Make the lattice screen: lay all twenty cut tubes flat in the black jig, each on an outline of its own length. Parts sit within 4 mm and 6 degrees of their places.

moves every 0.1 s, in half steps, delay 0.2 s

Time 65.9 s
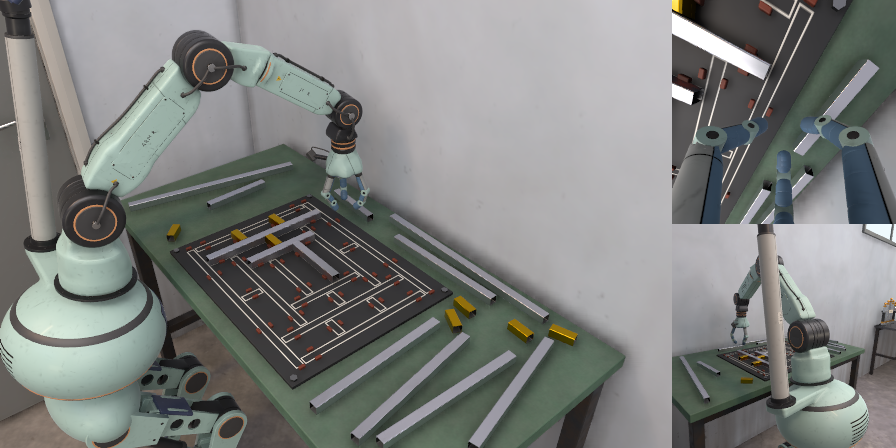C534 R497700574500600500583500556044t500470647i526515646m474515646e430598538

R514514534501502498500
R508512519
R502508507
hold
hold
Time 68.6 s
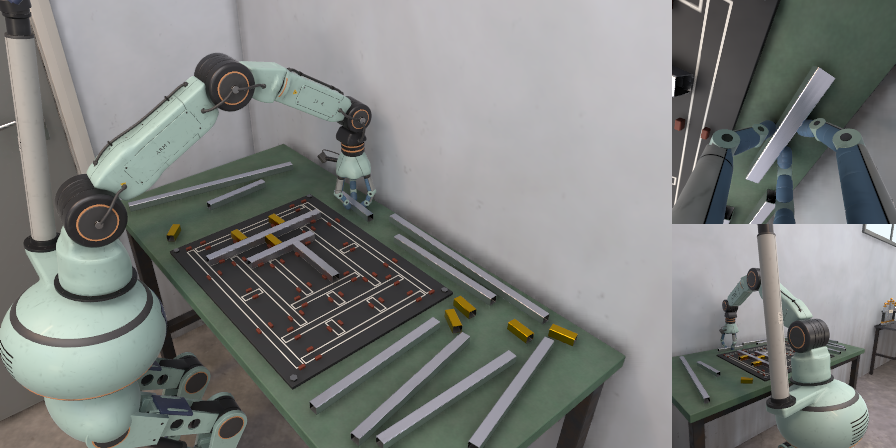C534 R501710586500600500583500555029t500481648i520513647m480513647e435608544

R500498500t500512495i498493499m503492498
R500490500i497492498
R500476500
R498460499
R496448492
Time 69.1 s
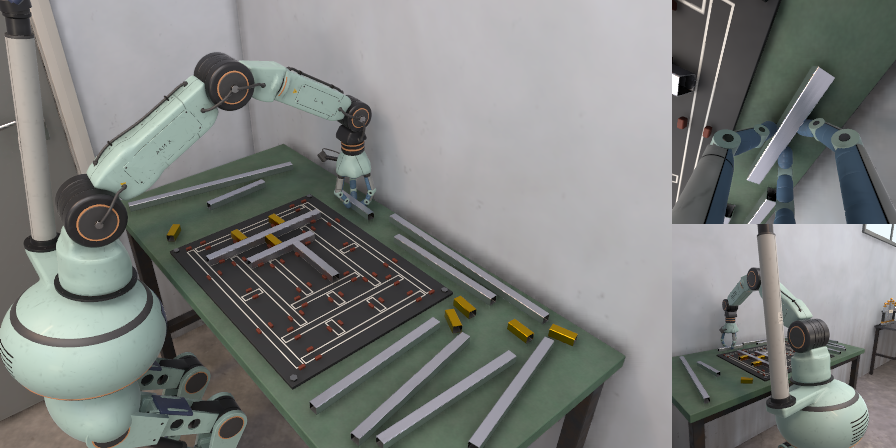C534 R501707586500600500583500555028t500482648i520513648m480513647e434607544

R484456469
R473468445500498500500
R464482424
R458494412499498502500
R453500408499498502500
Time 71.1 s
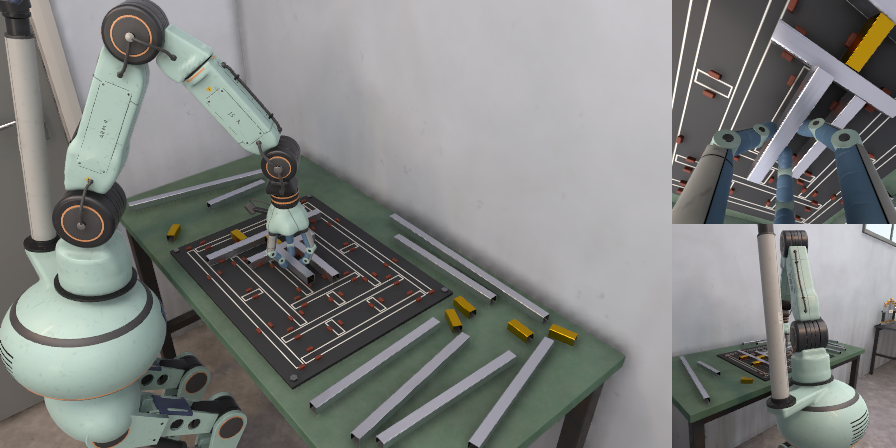C534 R464701511500600500580500560028t500482648i520513647m480513647e407572513

hold
hold
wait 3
R500506500501500498500
R500512497503500500500
R498516499503500500500
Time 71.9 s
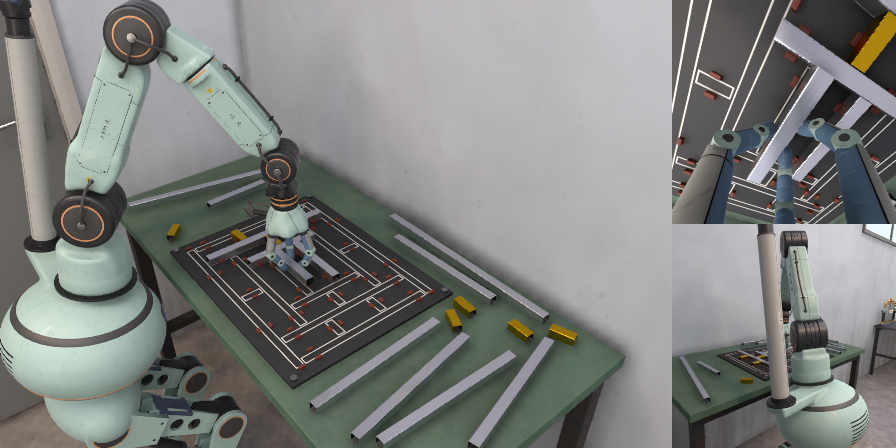C534 R464701511500600500580500560028t500482648i520513647m480513647e407573513

R499518502
R497516503
R499512502
R500512500
R500510500
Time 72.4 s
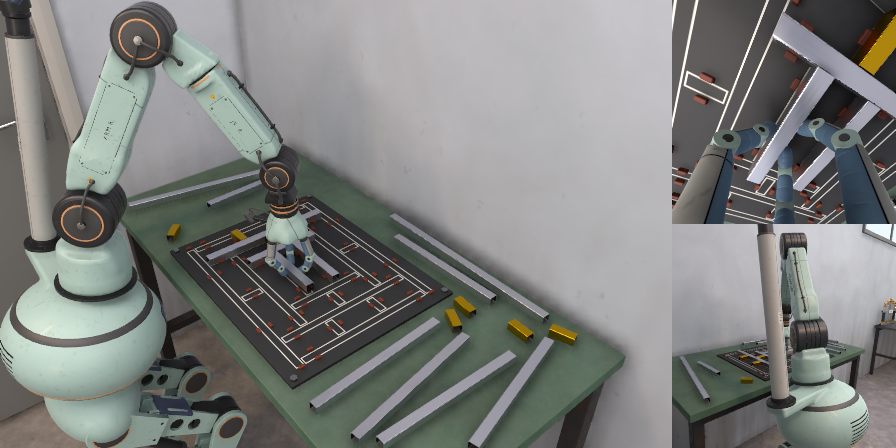C534 R464706511500600501580499560028t500482648i520513647m480513647e410574513

hold
R500502500
hold
hold
Rt500502499i498495499m502495499
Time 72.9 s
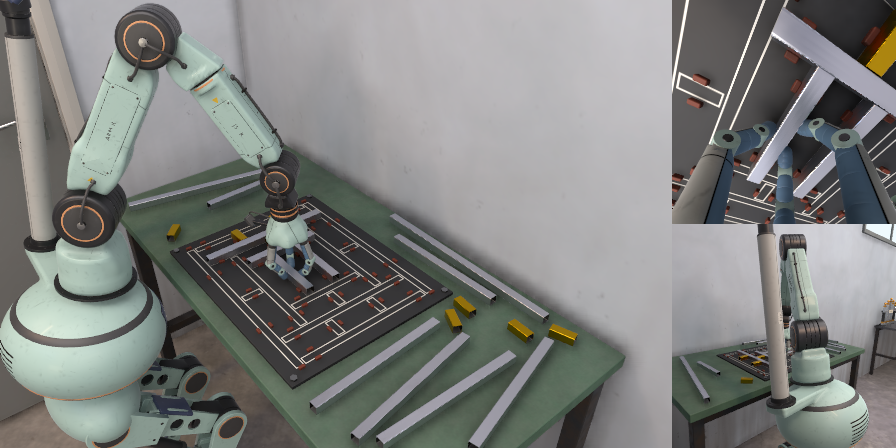C534 R464707511500600502580499560029t500480648i520513648m480513647e411575513

Rt500501500i499498500m501498500
Rt500499500i501501500m499501500
R500498500t500498500i503502500m497502500
R500488500t500496499i505503499m495503499
R497476503500502500500t500487498i509504499m490504499
R491466518500510500500t500490499i505502500m494502500
R483464537500518500500t500495499i501500500m499499500
R473476558500526500500
R465490572502534501500t500501500i499498500
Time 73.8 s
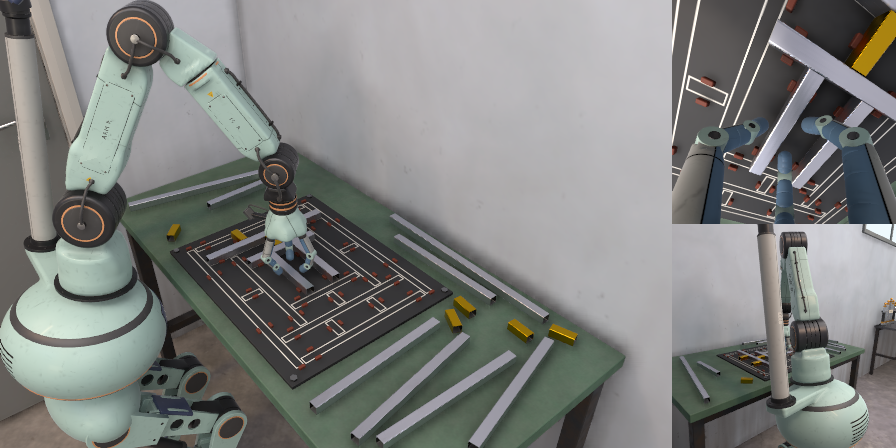C534 R463702514501600501583499556048t500469647i527517647m472517647e405572513

R462498575502538501500
R462500579500538500500
R462500579502538501500
R462500579502538501500
R462500579502540501500
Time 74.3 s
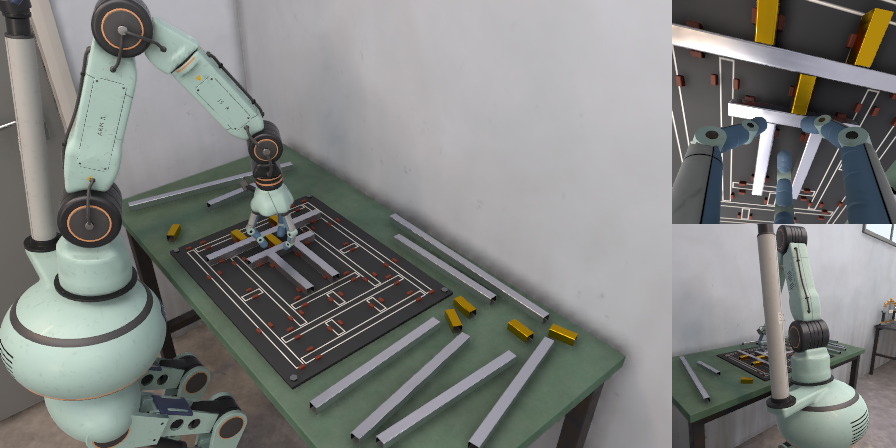C534 R453699534501600500596499526044t500470647i526515647m474515646e398570518

R463500578502540501500
R463500581502540501500
R464500579502538501500
R462500579502538501500
R460500581502538501500
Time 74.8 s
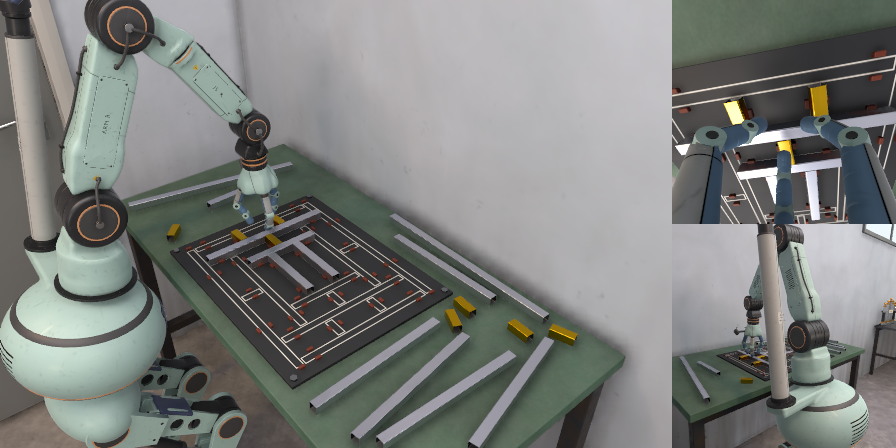C534 R443699556501600500599499489044t500470647i526515647m474515646e396570523

R462500579502540501500
R463500578502540501500
R463500578502538501500
R463500578502538501500
R462502575502538501500
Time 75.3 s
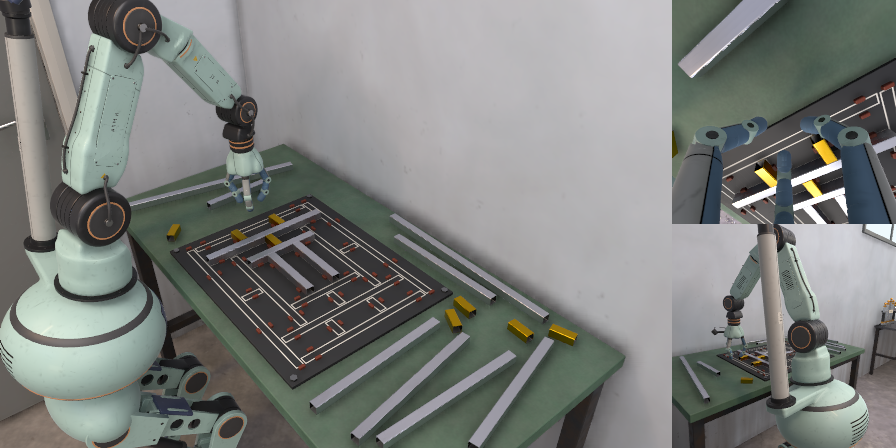C534 R432699578501600499589499454044t500470647i526515647m474515646e396573531

R464504574502536501500
R468508565502530501500
R476514552502524501500
R485514534502518501500
R492512517502510501500
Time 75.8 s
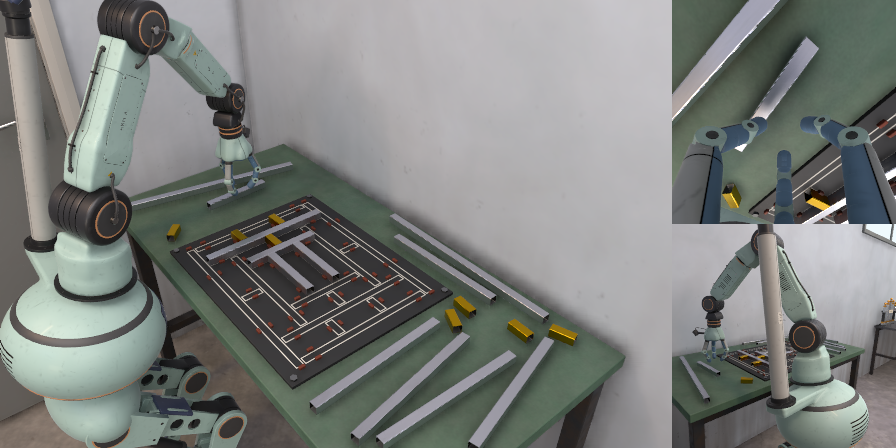C534 R422701598500600499570499428044t500470647i526515647m474515646e397578542

R497508507
hold
hold
hold
hold
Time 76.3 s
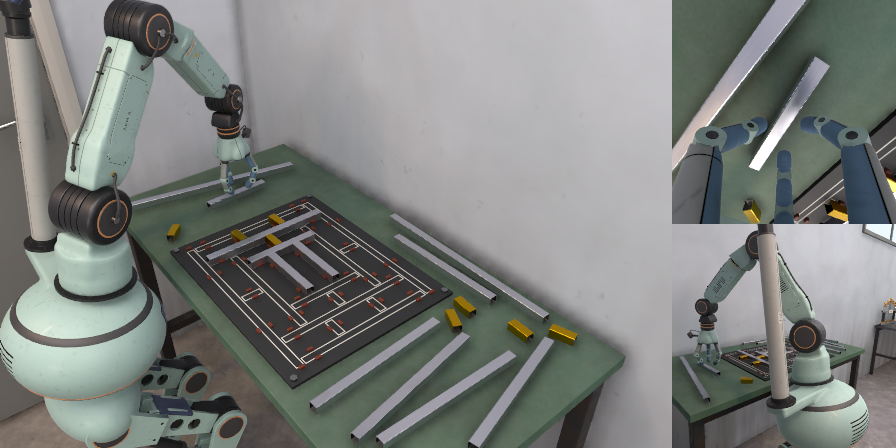C534 R421703602500600500565500424044t500470647i526515647m474515646e397579544

R500516500
R500530500
R500530500
R500524500
R500514500
hold
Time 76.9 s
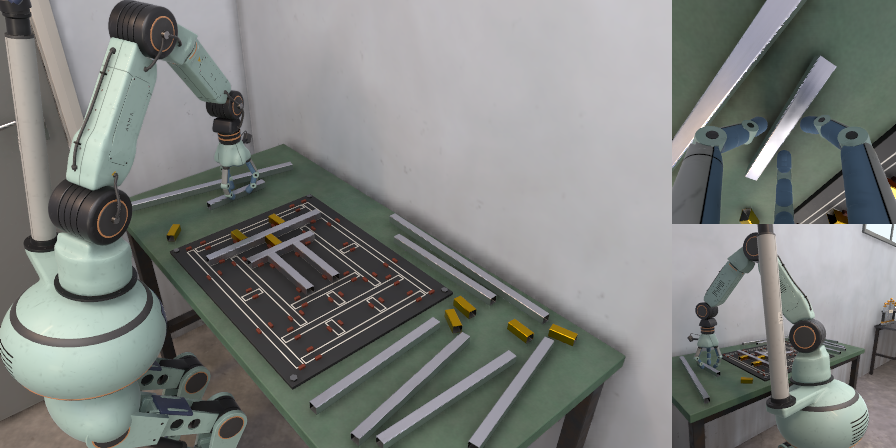C534 R421708602500600500565500424044t500470647i526515647m474515646e399581547

hold
hold
Rt500503501i496498500m503498501
hold
Rt500503501i496498500m503498500
Rt500504501i496498500m504497500
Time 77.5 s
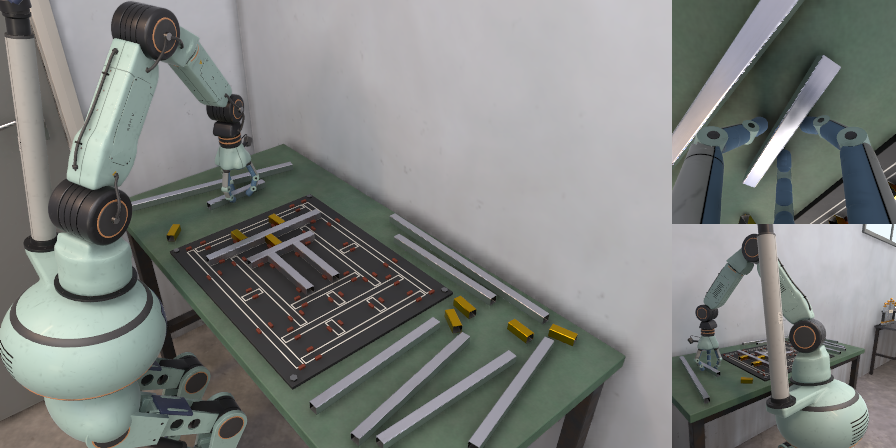C534 R421709602500600500565500424040t500472648i524513647m476514647e399582547

Rt500505500m504498499
Rt500506500
Rt500507499
Rt500507499
Rt500508498i499499499m500499500
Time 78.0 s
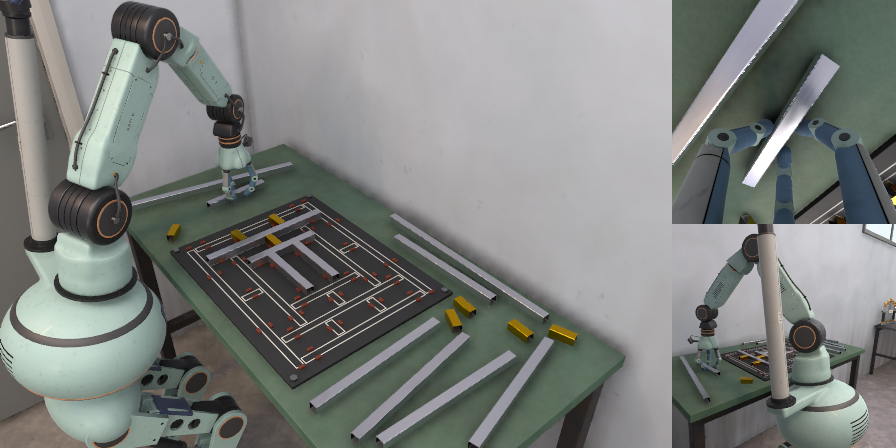C534 R421709602500600500565500424030t500478648i520512647m480512647e399582547

Rt500509497m500497500
Rt500511496i500497499m500495500
Rt500512495i500495499m501493500
R500498500i499493498m502493499
R500488500i498493498m503492498
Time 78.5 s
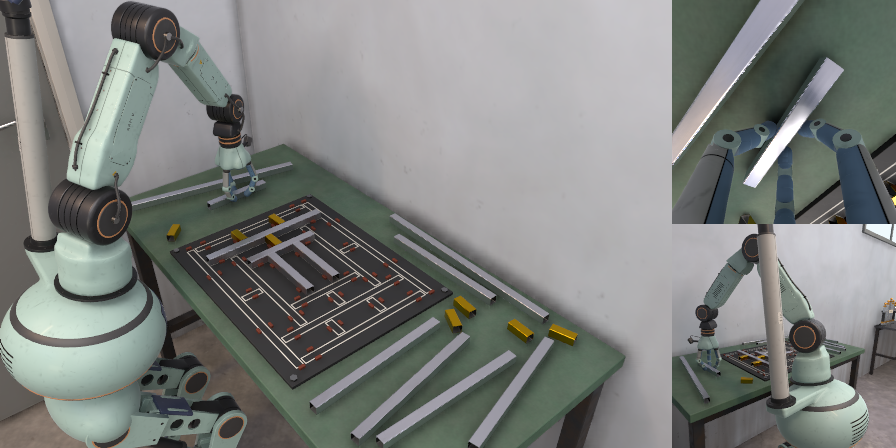C534 R421709602500600500565500424028t500482648i520514647m480513647e399582547

R501476498
R503460497
R506448489
R519454467
R537470442500502500500
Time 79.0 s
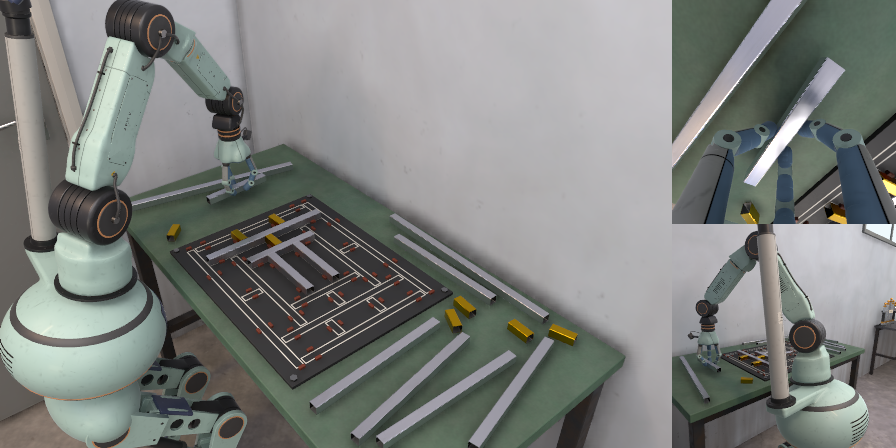C534 R421701601500600500565500424028t500482648i520514647m480513647e397578542

R549486424
R554496415
R556498409
R554498410498502499500
R554500410
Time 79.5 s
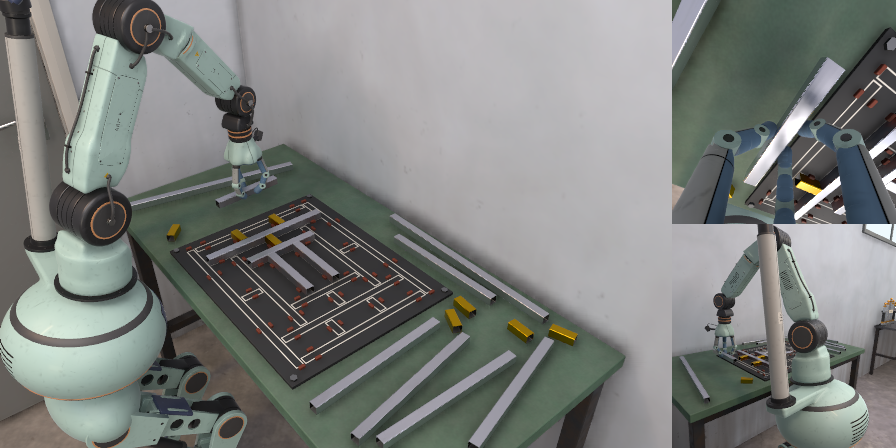C534 R434697580499600500564501423028t500482648i520514647m480513647e397573530

R556500409
R556500412
R556500412498502499500
R556500412
R554500410
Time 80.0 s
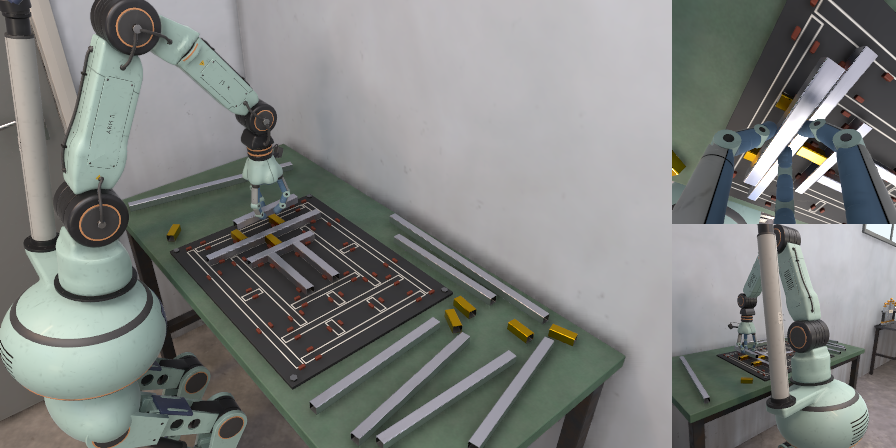C534 R450697555500600500563501422028t500482648i520514647m480513647e399571522

R556500409
R556500412498502499500
R556500412
R556500412
R556500412498502499500
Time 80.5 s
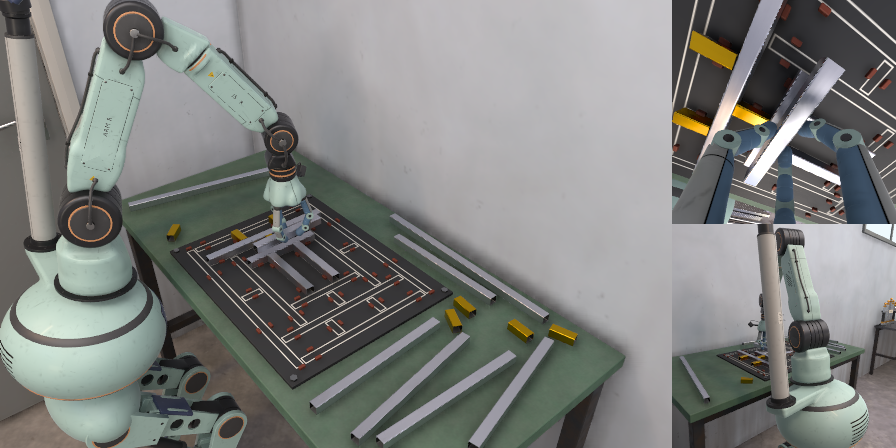C534 R465697530500600501562501422028t500482648i520514647m480513647e405572517

R554500410
R555500413
R553504419
R542510431
R531514448498502499500
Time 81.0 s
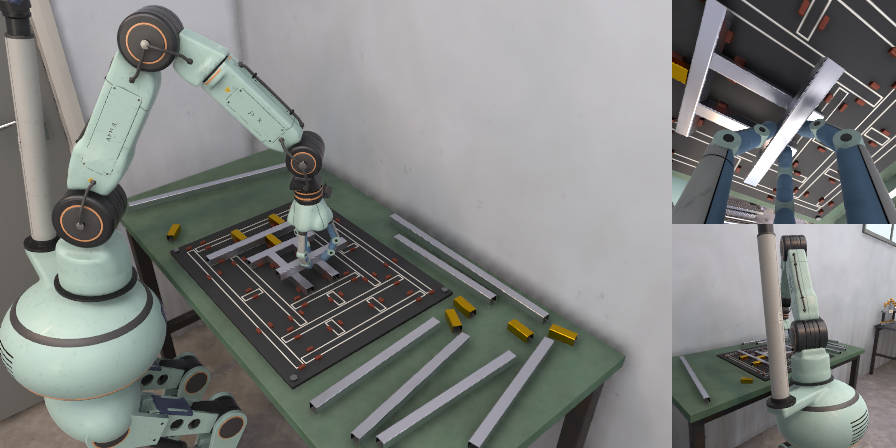C534 R480697506500600501561501421028t500482648i520514647m480513647e415576510

R521516468
R510514485
R502508494
hold
hold
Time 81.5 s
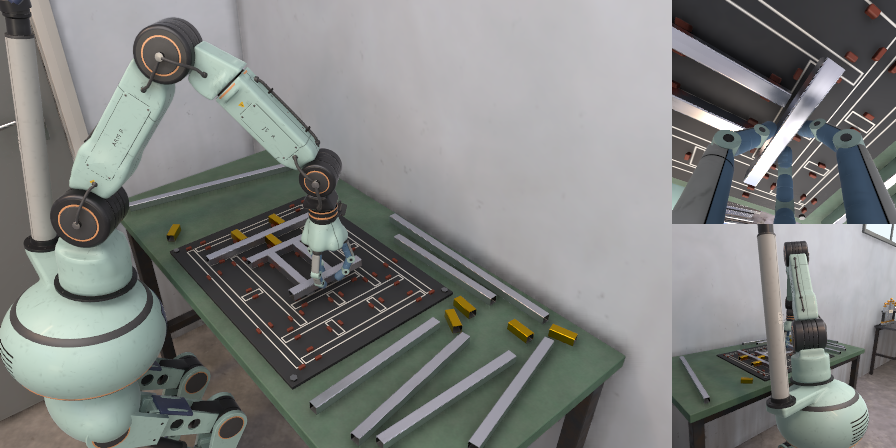C534 R485701498500600500561500420028t500482648i520514647m480513647e421580507

hold
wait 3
R500506500497498503500
R502512501496498505500
R500518503496498502500
R497518503
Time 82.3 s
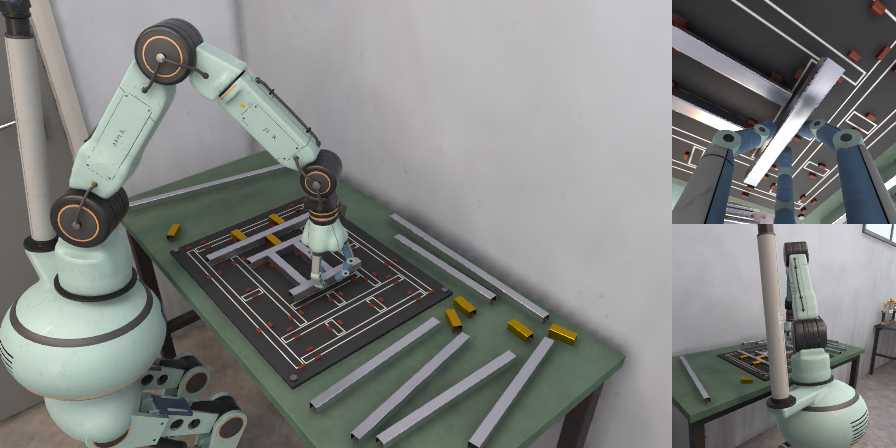C534 R485702498498600499561500421028t500482648i520514647m480513647e422581508

R497516503500500500500
R499512502
R500510500
R501510498
hold
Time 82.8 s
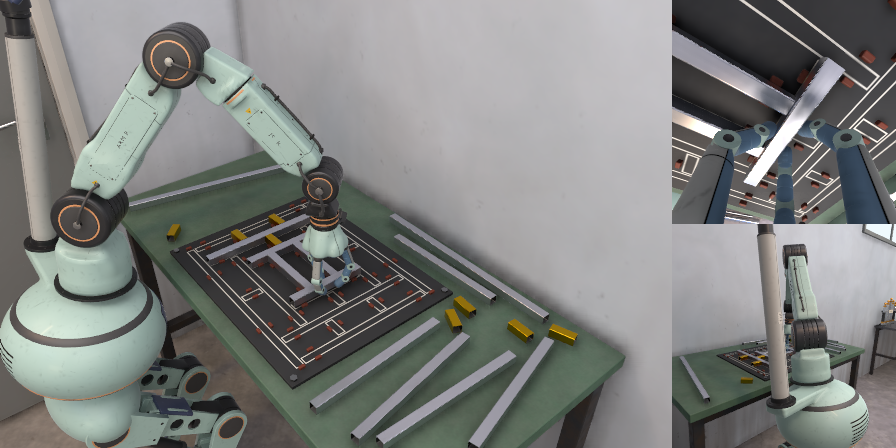C534 R484707498498600498562499421028t500482648i520514647m480513647e424582508

R500502500
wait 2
Rt500502499i500498500m502495499
Rt500501500i500499500m501498500
Rt500499500i501500500m499501500
R500498500t500498500i503502500m497502500
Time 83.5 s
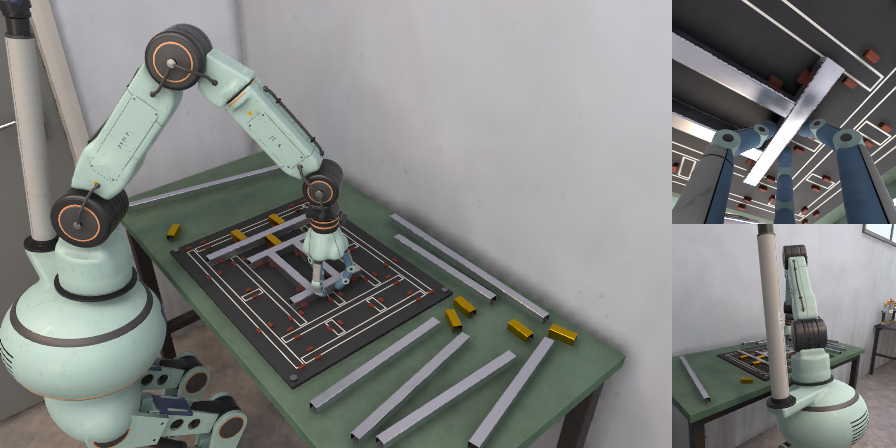C534 R485707498498600498562499421029t500480648i520514647m480513648e425583508

R500490500t500496499i505503500m495503500
R500478500t500487498i510504499m491504499
R498462499t500490499i506502500m495501499
R498452499t500495499i501499500m498499499
R500462500i498498500
R502476501m501499500
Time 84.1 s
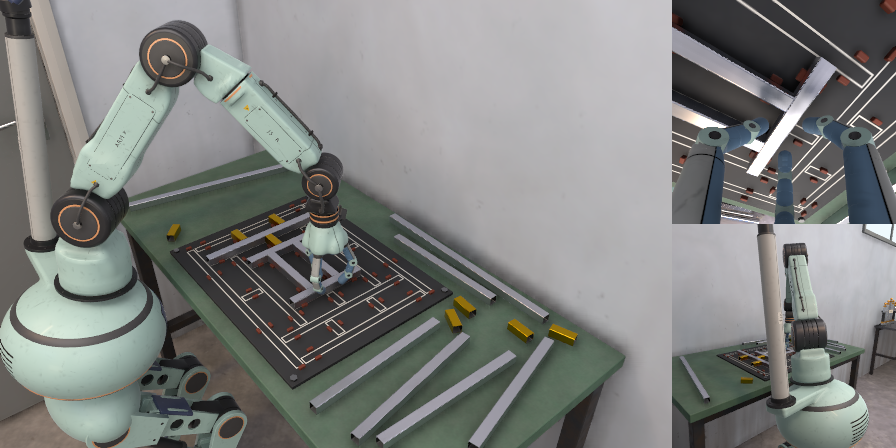C534 R484701498498600498562499421048t500469647i528517647m473516647e420579508

R502488501
hold
hold
hold
hold
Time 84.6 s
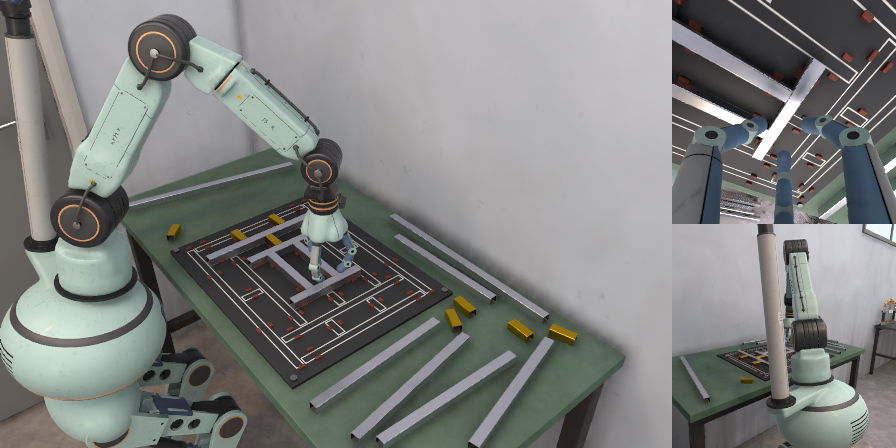C534 R485696498498600498562499421045t500470646i526516647m474515647e418578508

B499497500
B499494500
B500491500
B501488500
B500485500
B500482500
B500480500
